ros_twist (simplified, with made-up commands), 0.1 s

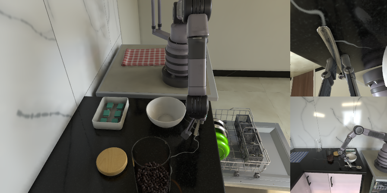R 238 332 917, -48 -29 -83, 52 -85 0, 8. Camera 736 704 1494, -46 -65 -60, -79 61 -6

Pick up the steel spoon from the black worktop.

twist: {linear: {x: 0.134, y: 0.082, z: 0.180}, angular: {x: -0.01, y: -0.46, z: -0.78}}
gripper: {position: 0.000}
